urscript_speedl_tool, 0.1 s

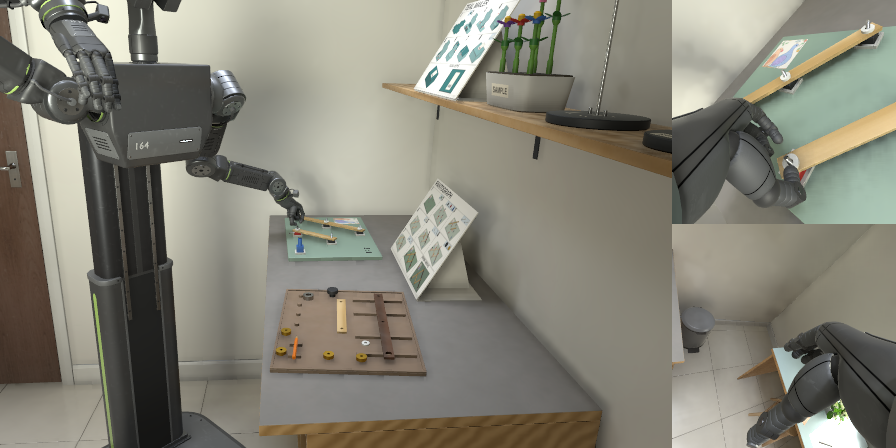R -358 75 818, 0 100 0, 75 0 -67, 81, tips 13 -10 103, 18 89 104, 3 90 105, -11 90 102, -24 88 86. L -123 602 1874, 17 98 -13, -42 -5 -91, 17, tips 14 -19 91, 14 -60 91, 6 -37 62, -8 -34 55, -18 -32 50. Base. Camera 657, 1 30 95, 100 -3 0

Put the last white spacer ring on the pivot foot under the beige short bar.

speedl(in_tool([-0.003, -0.005, -0.001, 0.00, 0.00, 0.00]), a=5) # right
rq_move(0) # right
set_thumb([0.000, 0.000, 0.000]) # right
set_index([0.000, 0.000, 0.000]) # right
set_middle([0.000, 0.000, 0.000]) # right
set_ring([0.000, 0.000, 0.000]) # right
set_little([0.000, 0.000, 0.000]) # right
speedl(in_tool([0.237, 0.164, 0.038, -0.05, -0.13, 0.53]), a=5) # left
rq_move(202) # left
set_thumb([0.000, 0.000, 0.000]) # left
set_index([0.000, 0.000, 0.000]) # left
set_middle([0.000, 0.000, 0.000]) # left
set_ring([0.000, 0.000, 0.000]) # left
set_little([0.000, 0.000, 0.000]) # left
set_base([0.000, 0.000, 0.00])
